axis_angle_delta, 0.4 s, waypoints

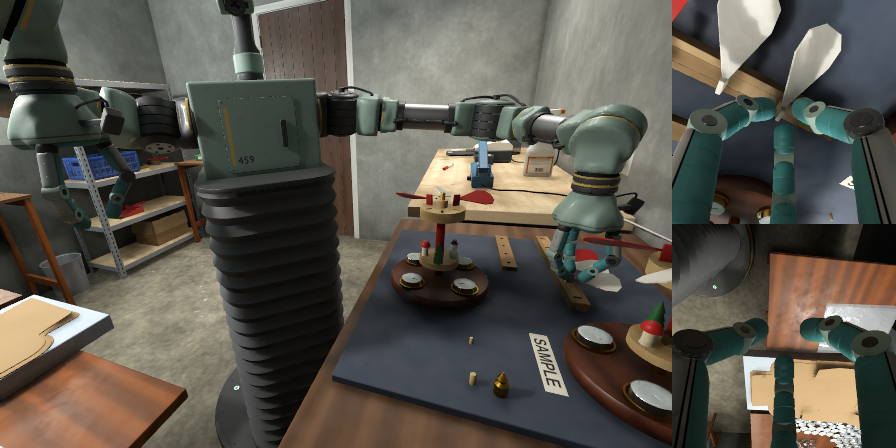R 350 -268 243, 0 0 -100, 41 -91 0, 31, tips 0 -23 146, 20 12 147, -20 12 146. L 511 480 54, 0 0 -100, 95 33 0, 16, tips 0 16 147, 14 -8 147, -14 -8 146. Base. Camera 832 -74 352, -89 29 -35, 33 94 -6

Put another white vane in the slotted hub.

right position: 0.0 0.0 0.0; rotation: 0.86 0.17 -0.48 0.8; gripper: 3.0; thumb: 0.0 0.0 0.0; index: 0.0 0.0 0.0; middle: 0.0 0.0 0.0
left position: 0.0 0.0 -0.6; gripper: 1.1; thumb: 0.0 -0.5 0.0; index: -0.4 0.2 0.0; middle: 0.4 0.2 0.0
base: 0.0 0.0 0.0
